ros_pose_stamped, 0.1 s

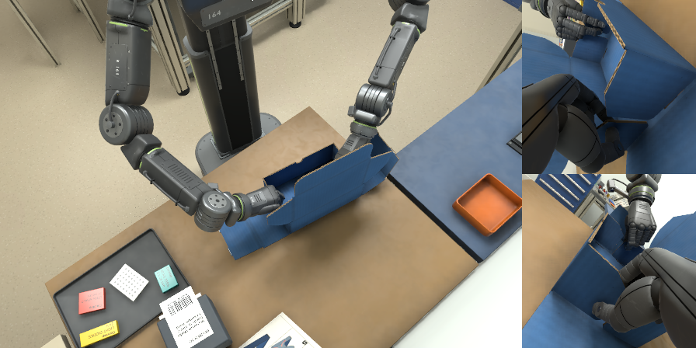R 522 -120 34, 0 34 -94, 2 94 34, 0, tips 16 32 103, 19 42 105, 4 42 104, -9 36 47, -18 35 42. L 555 88 43, 50 1 -87, -13 99 -7, 0, tips 15 -30 90, 16 -43 92, 5 -38 53, -8 -36 47, -18 -35 43. Base. Camera 893 -281 938, -45 17 -88, 45 89 -6
right_pose: {position: {x: 0.5221, y: -0.1199, z: 0.0338}, orientation: {x: -0.012, y: -0.985, z: -0.170, w: 0.001}}
right_gripper: {position: 0.0000}
right_thumb: {thumb_x: 0.0157, thumb_y: 0.0316, thumb_z: 0.1031}
right_index: {index_x: 0.0188, index_y: 0.0420, index_z: 0.1054}
right_middle: {middle_x: 0.0042, middle_y: 0.0419, middle_z: 0.1039}
right_ring: {ring_x: -0.0085, ring_y: 0.0357, ring_z: 0.0471}
right_little: {little_x: -0.0183, little_y: 0.0353, little_z: 0.0423}
left_pose: {position: {x: 0.5552, y: 0.0882, z: 0.0428}, orientation: {x: -0.073, y: 0.963, z: -0.017, w: 0.258}}
left_gripper: {position: 0.0000}
left_thumb: {thumb_x: 0.0146, thumb_y: -0.0298, thumb_z: 0.0904}
left_index: {index_x: 0.0159, index_y: -0.0427, index_z: 0.0922}
left_middle: {middle_x: 0.0053, middle_y: -0.0376, middle_z: 0.0528}
left_ring: {ring_x: -0.0082, ring_y: -0.0361, ring_z: 0.0467}
left_little: {little_x: -0.0184, little_y: -0.0353, little_z: 0.0429}
base: {forward: 0.0000, left: 0.0000, turn_left: 0.000}

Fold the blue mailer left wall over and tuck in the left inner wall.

right_pose: {position: {x: 0.5207, y: -0.1194, z: 0.0267}, orientation: {x: -0.010, y: -0.984, z: -0.175, w: 0.000}}
right_thumb: {thumb_x: 0.0148, thumb_y: 0.0500, thumb_z: 0.0953}
right_index: {index_x: 0.0169, index_y: 0.0302, index_z: 0.1006}
right_middle: {middle_x: 0.0042, middle_y: 0.0358, middle_z: 0.0999}
right_ring: {ring_x: -0.0086, ring_y: 0.0358, ring_z: 0.0471}
right_little: {little_x: -0.0180, little_y: 0.0353, little_z: 0.0422}
left_pose: {position: {x: 0.5537, y: 0.0875, z: 0.0540}, orientation: {x: -0.073, y: 0.963, z: -0.016, w: 0.257}}
left_gripper: {position: 0.0011}
left_thumb: {thumb_x: 0.0146, thumb_y: -0.0268, thumb_z: 0.0904}
left_index: {index_x: 0.0159, index_y: -0.0457, index_z: 0.0922}
left_ring: {ring_x: -0.0083, ring_y: -0.0354, ring_z: 0.0473}
left_little: {little_x: -0.0182, little_y: -0.0353, little_z: 0.0429}
base: {forward: 0.0001, left: 0.0001, turn_left: 0.000}
